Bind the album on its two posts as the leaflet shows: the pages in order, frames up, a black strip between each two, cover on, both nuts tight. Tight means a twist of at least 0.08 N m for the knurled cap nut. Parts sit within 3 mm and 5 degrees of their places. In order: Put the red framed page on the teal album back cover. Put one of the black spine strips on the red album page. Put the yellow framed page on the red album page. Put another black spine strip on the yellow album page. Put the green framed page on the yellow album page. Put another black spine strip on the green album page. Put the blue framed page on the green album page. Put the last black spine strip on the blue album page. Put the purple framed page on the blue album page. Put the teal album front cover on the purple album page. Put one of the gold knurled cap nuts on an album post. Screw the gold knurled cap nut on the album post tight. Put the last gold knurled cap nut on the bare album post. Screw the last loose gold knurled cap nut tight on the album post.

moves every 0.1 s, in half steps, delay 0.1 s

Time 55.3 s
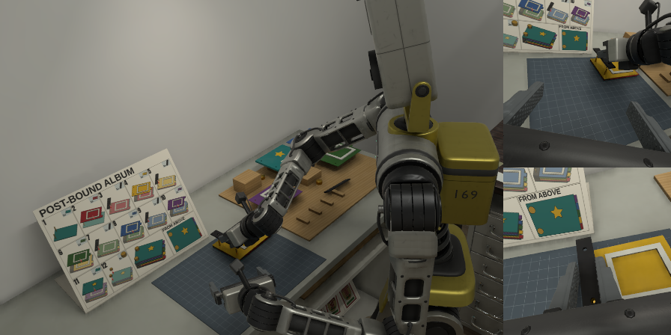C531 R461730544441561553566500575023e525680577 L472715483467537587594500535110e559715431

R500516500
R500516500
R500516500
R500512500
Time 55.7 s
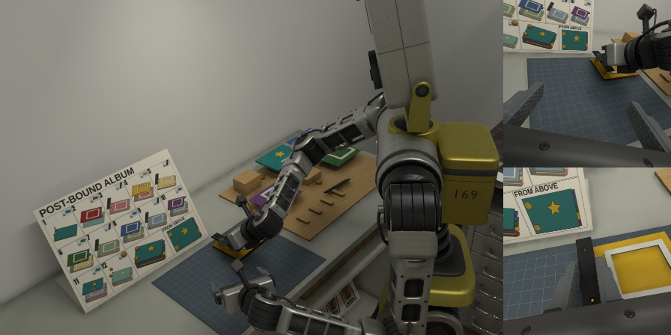C531 R461733544441561553566500575023e526682577 L472715483467537587594500535110e559715431

R500506500
R500502500
hold
hold
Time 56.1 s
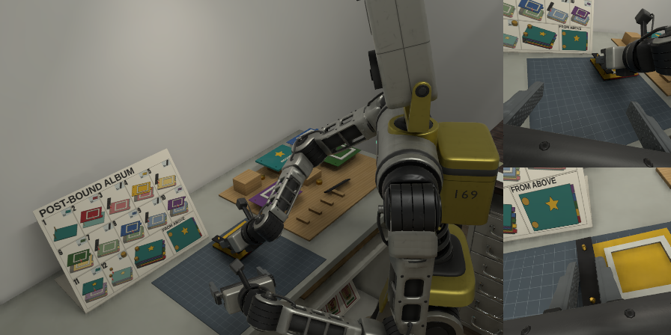C531 R461735544441561553566500575023e526682576 L472715483467537587594500535110e559715431

R500512502
R500524502
R500524500
R500518498500500500514
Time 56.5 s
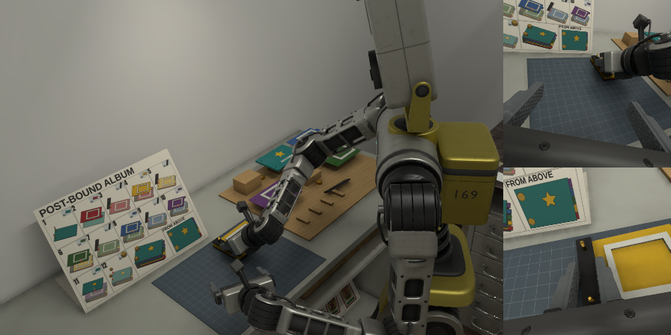C531 R461738544441561553566500575023e527683576 L472715483467537587594500535110e559715431

R500510498500500500508
hold
hold
hold
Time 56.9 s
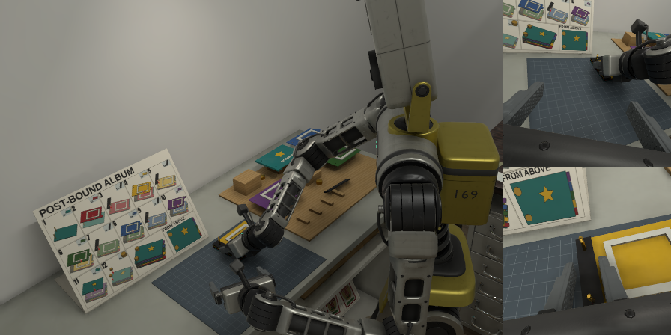C531 R461740544441561553566500575031e527684575 L472715483467537587594500535110e559715431

hold
R500480500
R502458504e490478518
R512442518
R526442534500500500508
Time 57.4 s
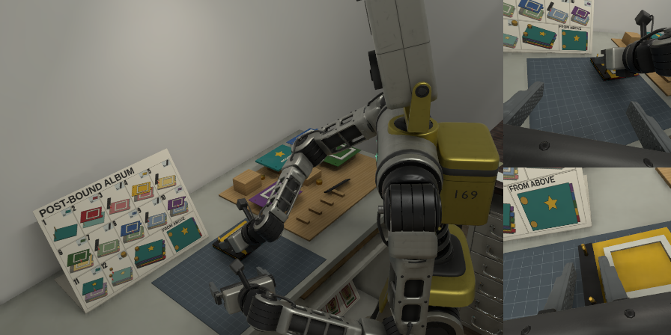C531 R461734544440561553566500575031e526682576 L472715483467537587594500535110e559715431

R545462556
R559484575
R567496585500502498500
R567498585500502498511
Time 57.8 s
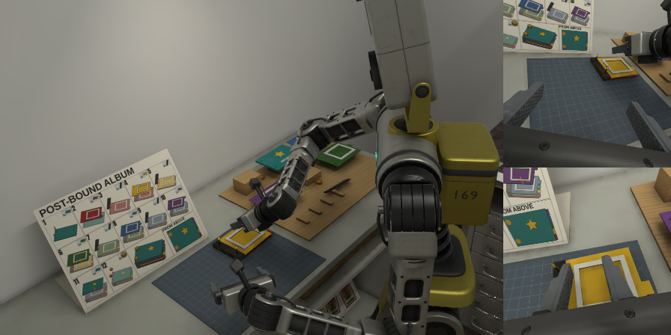C531 R472727558441561552566500575039e531678591 L472715483467537587594500535110e559715431

R567498583
R567498583
R567498583
R567496583498502498511
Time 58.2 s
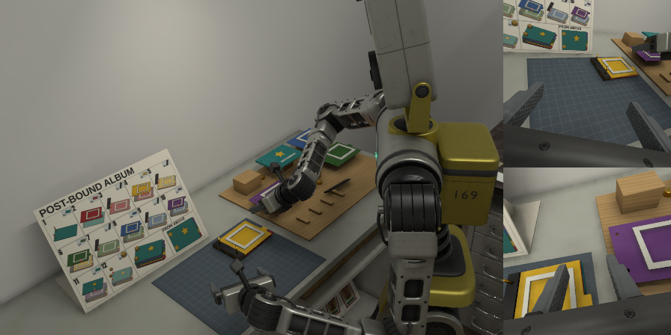C531 R487726576441561553566500575050e546673608 L472715483467537587594500535110e559715431

R567496583
R567496583
R567496583
R567496583500502500511
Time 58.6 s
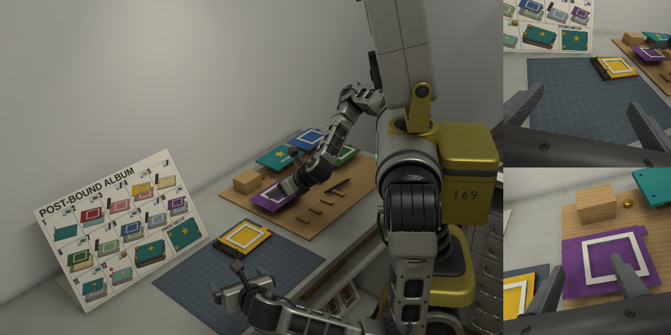C531 R500726592442563552567500574061e566664621 L472715483467537587594500535110e559715431

R567498583
R567496585
R567496585
R567496583500502498511
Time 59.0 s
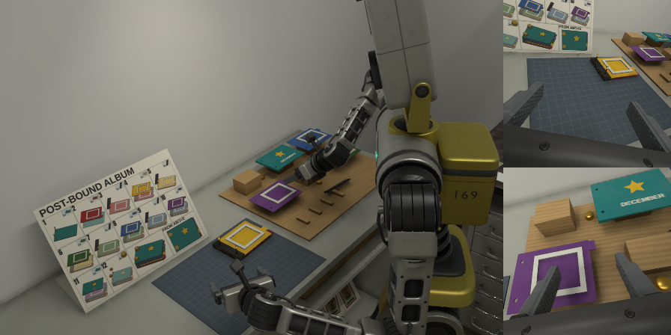C531 R517725613442563553568500574072e588651625 L472715483467537587594500535110e559715431

R567496583
R567496583
R567496583e566448477
R567496583498500500511e560458473
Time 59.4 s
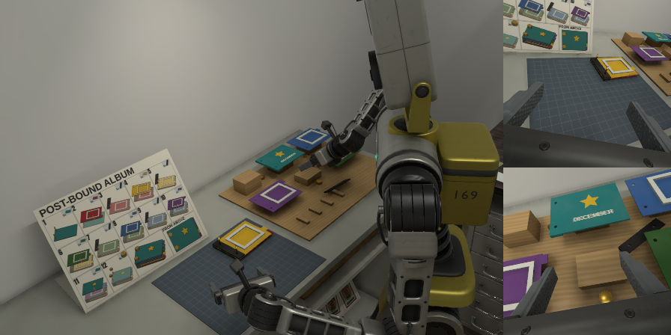C531 R531724631443563553568499573083e605637623 L472715483467537587594500535110e559715431

R567496583e552464474
R569496583500502498511e542472476
R567496583
R565496583
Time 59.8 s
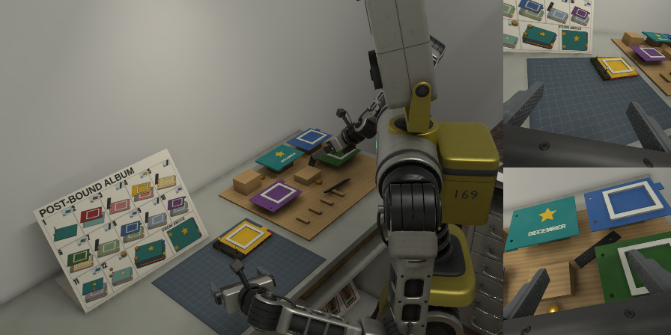C531 R546723649444564553569500573105e617629617 L472715483467537587594500535110e559715431

R563500579
R557506569
R536516544
R514524518
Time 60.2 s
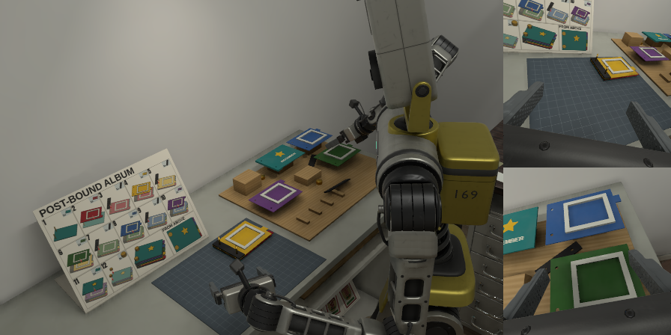C531 R559724665444564553569500573105e625630613 L472715483467537587594500535110e559715431

R502518504
Re502508500
hold
hold
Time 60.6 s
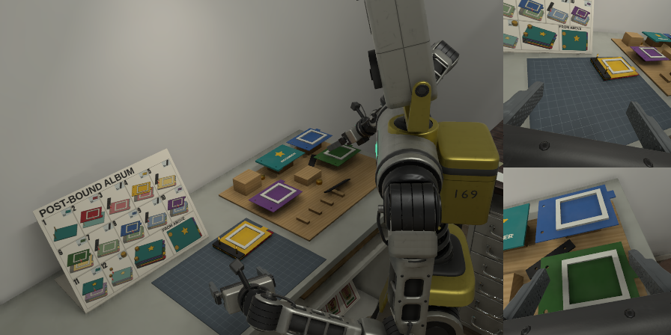C531 R560727666444564553569500573105e626634613 L472715483467537587594500535110e559715431

R500512500498502498500
R500524500
R502528502
R502526500
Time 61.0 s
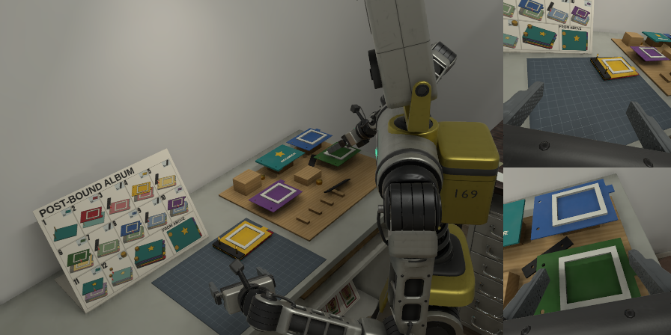C531 R560730666445565553569500572105e624635614 L472715483467537587594500535110e559715431

R500520500
R500514500
R500508500
hold
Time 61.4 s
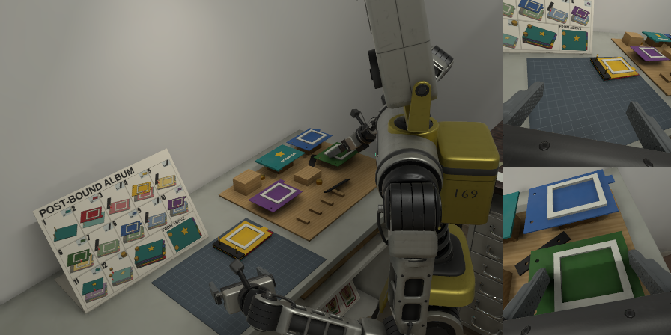C531 R560734667445565553569500572105e623638615 L472715483467537587594500535110e559715431

hold
R500500500500500500473
hold
hold
